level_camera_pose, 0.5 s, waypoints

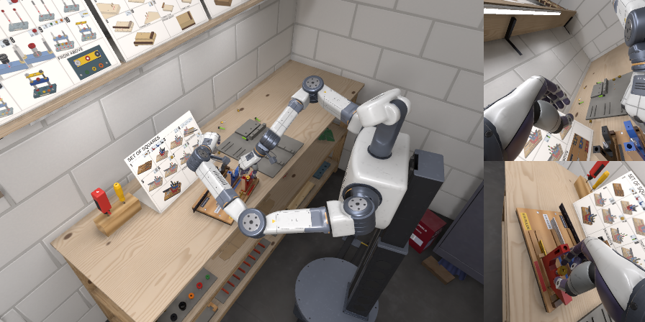R 21 1160 1083, 1 100 1, -97 1 -26, 15, tips 15 26 124, 15 67 126, 6 44 74, -10 40 66, -22 39 59. L -116 987 1108, 11 82 57, -16 58 -80, 18, tips 15 -31 124, 21 -64 125, 4 -63 125, -12 -64 122, -27 -66 110. Base. Camera 1253, 0 70 72, 100 1 0
R505790521501600501403501474015t500500500i500500500m500500500r500500500l500500500 L471747527511582557484558420018t500500500i500500500m500500500r500500500l500500500 B500500500

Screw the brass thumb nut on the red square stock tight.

R505790521500600500408500460013t500503500i500498500 L471747527511582557484558420017i500499500 B500499500
